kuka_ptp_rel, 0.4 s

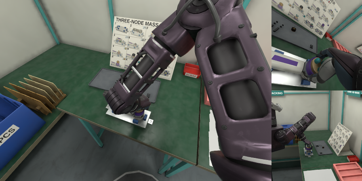R joints 120 4 -134 126 81 -76 164, 399 -55 874, 0 0 -100, 66 -75 0, 47, tips 12 8 105, 20 68 105, 6 68 105, -9 35 47, -18 35 43. Torso joints 597. Base. Camera 128 -11 1315, 65 -8 -76, -12 -99 0

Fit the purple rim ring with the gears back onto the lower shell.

PTP_REL {A1 -2.41, A2 -0.80, A3 -1.12, A4 -1.01, A5 -1.64, A6 0.12, A7 1.74}
GRIP(32.0)
